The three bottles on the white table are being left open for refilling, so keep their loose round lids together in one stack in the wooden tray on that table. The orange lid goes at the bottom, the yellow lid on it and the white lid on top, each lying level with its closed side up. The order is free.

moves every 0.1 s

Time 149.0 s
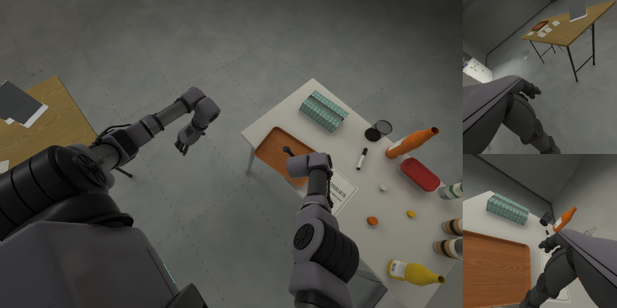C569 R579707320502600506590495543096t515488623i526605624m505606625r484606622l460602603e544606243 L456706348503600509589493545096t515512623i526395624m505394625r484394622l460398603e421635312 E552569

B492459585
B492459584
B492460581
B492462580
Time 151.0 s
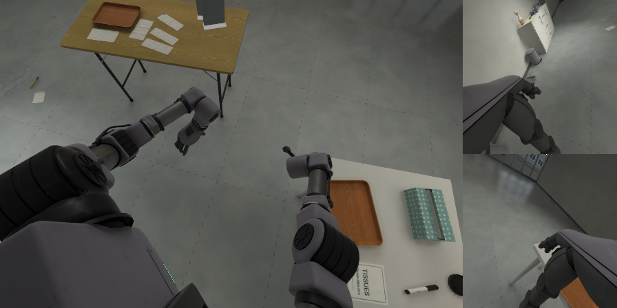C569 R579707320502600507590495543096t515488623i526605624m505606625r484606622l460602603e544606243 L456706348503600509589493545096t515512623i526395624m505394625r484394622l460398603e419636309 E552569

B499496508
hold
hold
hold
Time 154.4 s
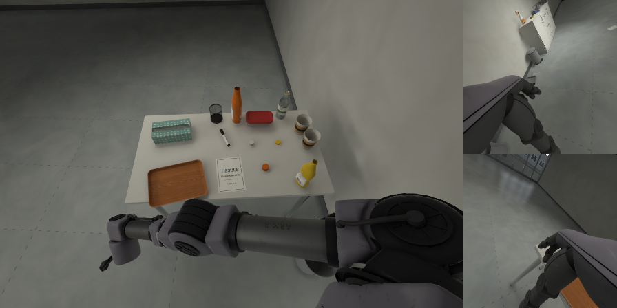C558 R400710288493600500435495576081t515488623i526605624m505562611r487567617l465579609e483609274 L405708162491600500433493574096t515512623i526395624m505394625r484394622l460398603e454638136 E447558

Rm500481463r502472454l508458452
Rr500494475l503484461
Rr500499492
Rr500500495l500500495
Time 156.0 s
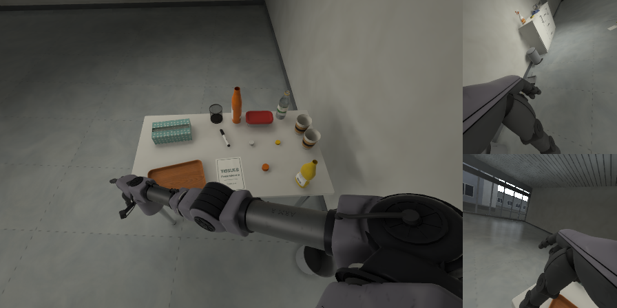C558 R389696327445583505447460575071t515488623i526604624m505543575r489540566l473537560e492617288 L405708162491600501433493574096t515512623i526395624m505394625r484394622l460398603e454638136 E447558

R516481550496489512500e522514522
R525484548494488507500e524514522
R535489547492488501500e526514523
R544493546490490494500e527512523
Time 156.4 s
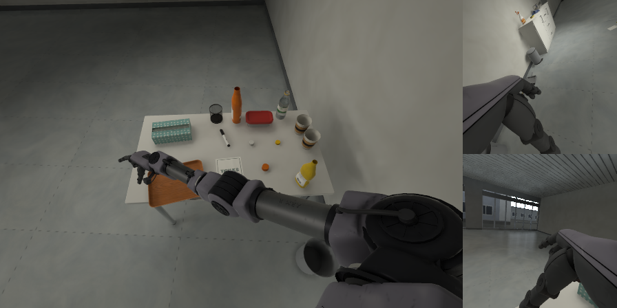C558 R397688347434574489441457568071t515488623i526604624m505543575r489540566l473537560e502622298 L405708162491600501433493574096t515512623i526395624m505394625r484394622l460398603e454638136 E447558

R554498548489494488500
R564500550489499482500
R573501551488504477500
R579498552489510474500
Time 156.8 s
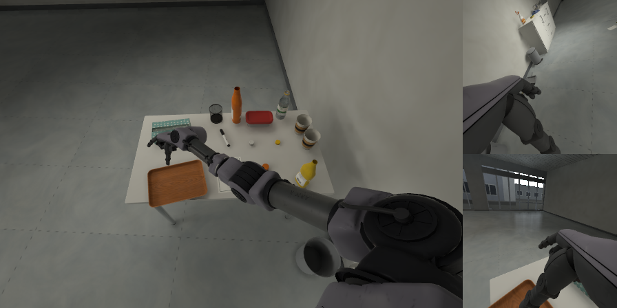C558 R427688370455585471430487570071t515488623i526604624m505543575r489540566l473537560e515626308 L405708162491600501433493574096t515512623i526395624m505394625r484394622l460398603e454638136 E447558

R584493553491517473500
R589487553493523472500
R589481549496528473500
R587473545500532475500
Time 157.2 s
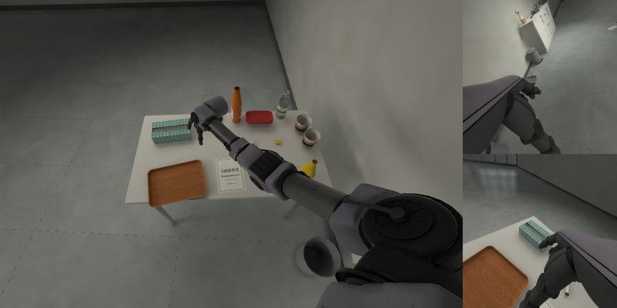C558 R466683393482594471458519589071t515488623i526604624m505543575r489540566l473537560e528628316 L405708162491600501433493574096t515512623i526395624m505394625r484394622l460398603e454638136 E447558

R583468539503533478500
R577464533506533481500
R572460528508533483500
R561461520510530486500
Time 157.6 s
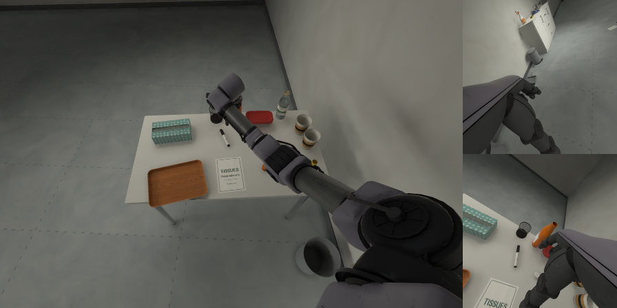C558 R501667409498599484512516598071t515488623i526604624m505543575r489540566l473537560e539627321 L405708162491600501433493574096t515512623i526395624m505394625r484394622l460398603e454638136 E447558

R552464514510527489500
R543468509510523492500
R534472507509519493500
R524480504507514495500
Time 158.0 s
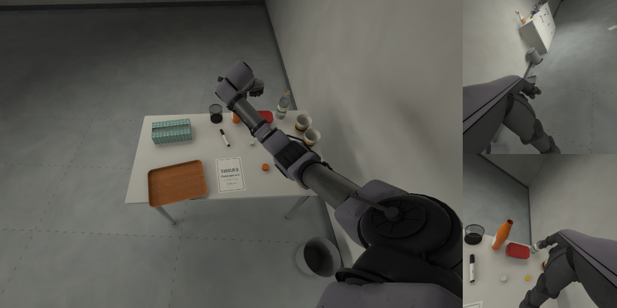C558 R521653414508600499547498588071t515488623i526604624m505543575r489540566l473537560e545626324 L405708162491600501433493574096t515512623i526395624m505394625r484394622l460398603e454638136 E447558

R514487502504509497500
R507494500502504499500
hold
hold
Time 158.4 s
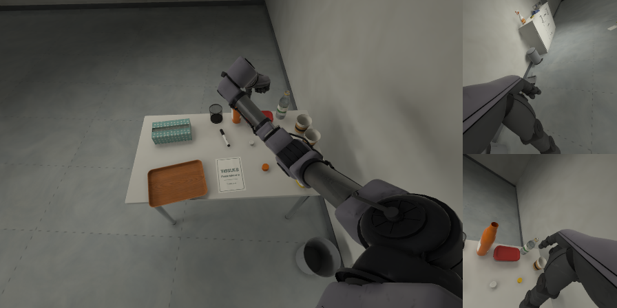C558 R525649415510599502554493584071t515488623i526604624m505543575r489540566l473537560e547626324 L405708162491600501433493574096t515512623i526395624m505394625r484394622l460398603e454638136 E447558

hold
hold
R507506490503504503500t500503501i499492501
R514512479506509507500t500507501i499489501
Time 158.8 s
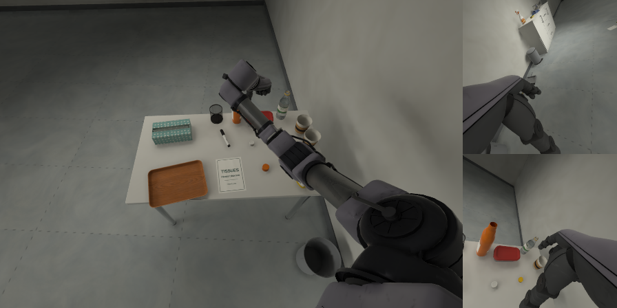C558 R527651412507600505557492581067t515489623i525600625m505543575r489540566l473537560e549627323 L405708162491600501433493574096t515512623i526395624m505394625r484394622l460398603e454638136 E447558

R521519470508511509500t500510501i499487501
R524521466509513511500t500511500i499489500
R525523465511515513500t500510500i499489500
R525524465512517515500t500510500i500495500
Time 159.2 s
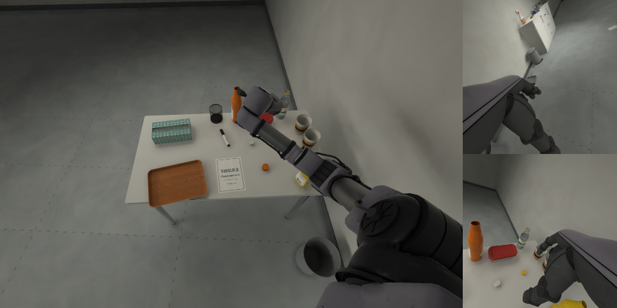C558 R536660398493598521574492567047t515502624i524585626m505543575r489540566l473537560e572635314 L405708162491600501433493574096t515512623i526395624m505394625r484394622l460398603e454638136 E447558

R524526465512518515500i500495500
R524527464512518515500t500506500
R523528465512516514500t500505500
R523528467511515513500t500503500i500496500
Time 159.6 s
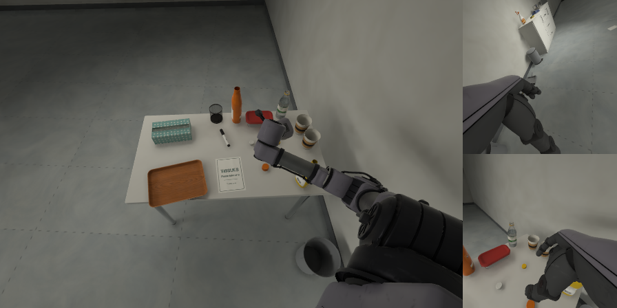C558 R545670385481590539588498547039t515509624i524582626m505543575r489540566l473537560e593637301 L405708162491600500433493574096t515512623i526395624m505394625r484394622l460398603e454638136 E447558

R521528468510514512500t501515499i499484498m500500498r500500498l500500498
R520527469509512510500t499500500i500501500m500501500r500500499l500501500
R516522476507509508500t499499500i500504500
R511515484505507506500t499494500m500500501r500500501l500500501
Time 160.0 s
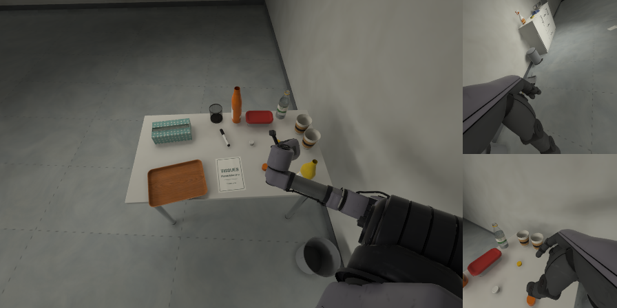C558 R554681372476579556595507530034t515513624i523580625m505544574r489540565l473538560e603638287 L405708162491600500433493574096t515512623i526395624m505394625r484394622l460398603e454638136 E447558

R505508493
R501503498500501501500
hold
hold
hold
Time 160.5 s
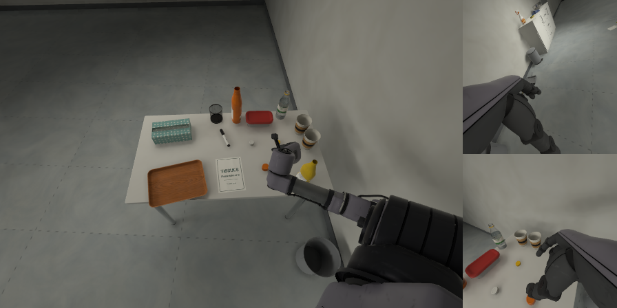C558 R554682371476579557596509528036t515512624i524581625m505543574r489540566l473537560e603638285 L405708162491600500433493574096t515512623i526395624m505394625r484394622l460398603e454638136 E447558

hold
L500501500
R500504500e500505500 L500505500e500504500
R500510500e500510500 L500510500e500510500
R500515500e500516500 L500514500e500515500
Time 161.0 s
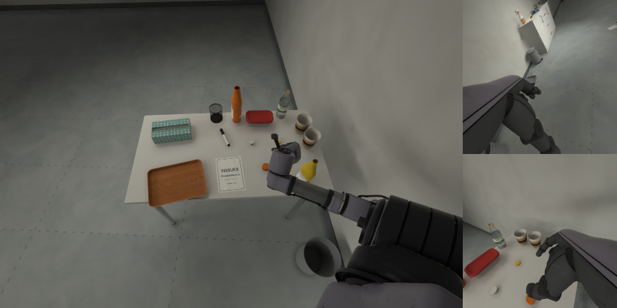C558 R554682371476579557596509528036t515512624i524581625m505543574r489540566l473537560e603638285 L405709162491600501433493574096t515512623i526395624m505394625r484394622l460398603e454638136 E447558

R500519500e500519500 L500518500e500519500
R500523500e499522499 L500523500e500522501
R500527500e497525497 L500528500e501524503
R500525500e498523498 L500525500e500523502
